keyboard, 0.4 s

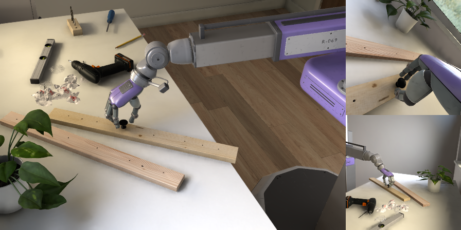R -112 796 930, 0 100 2, -90 1 -43, 31, tips 15 24 122, 21 71 123, 4 71 122, -13 71 119, -28 72 108. Camera 842, 3 63 77, 100 -5 0

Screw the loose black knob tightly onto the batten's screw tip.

> d1 w2 q46 index 0 -1 0
